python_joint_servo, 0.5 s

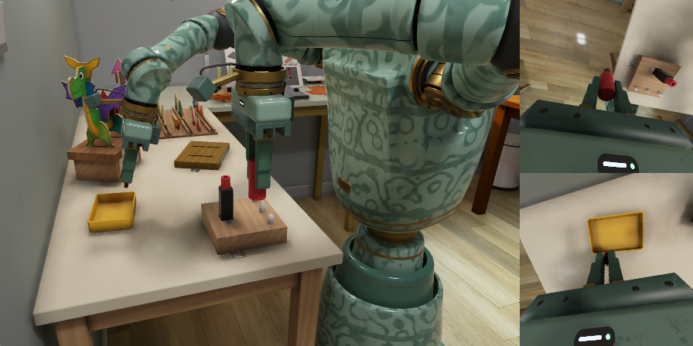R joints 114 1 -115 61 -102 77 -145, 650 -9 102, 27 1 -96, 3 -100 -1, 9. L joints 136 56 -114 113 142 -106 88, 464 275 198, -1 0 -100, 3 -100 0, 25. Torso joints 236. Base. Camera 626 780 426, -29 -88 -39, -95 30 2
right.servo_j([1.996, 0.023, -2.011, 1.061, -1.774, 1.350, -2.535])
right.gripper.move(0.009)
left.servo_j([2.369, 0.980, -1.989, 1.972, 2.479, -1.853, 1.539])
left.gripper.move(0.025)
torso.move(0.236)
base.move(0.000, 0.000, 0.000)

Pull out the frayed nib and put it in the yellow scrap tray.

right.servo_j([1.911, 0.025, -2.033, 0.947, -1.822, 1.230, -2.557])
right.gripper.move(0.000)
left.gripper.move(0.000)
